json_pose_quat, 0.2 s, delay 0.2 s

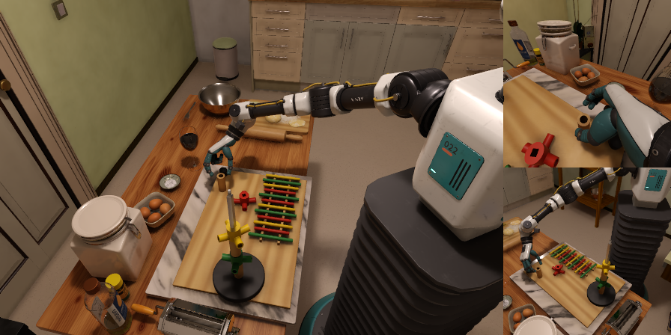R 389 -587 866, 17 55 -82, 95 -30 0, 48, tips 16 15 124, 24 78 126, 7 78 125, -10 41 66, -22 39 59. Base. Camera 573 282 1712, -24 -69 -69, -93 36 -3
{"arm": {"position": [0.389, -0.587, 0.866], "rotation": [0.178, -0.769, -0.564, -0.242], "gripper": 0.048, "thumb": [0.016, 0.015, 0.124], "index": [0.024, 0.078, 0.126], "middle": [0.007, 0.078, 0.125], "ring": [-0.010, 0.041, 0.066], "little": [-0.022, 0.039, 0.059]}, "base": [0.000, 0.000, 0.000]}

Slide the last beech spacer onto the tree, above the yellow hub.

{"arm": {"position": [0.390, -0.587, 0.838], "rotation": [0.178, -0.768, -0.564, -0.246], "gripper": 0.045, "thumb": [0.015, 0.017, 0.124], "index": [0.024, 0.076, 0.125], "middle": [0.006, 0.076, 0.125], "little": [-0.021, 0.039, 0.059]}}
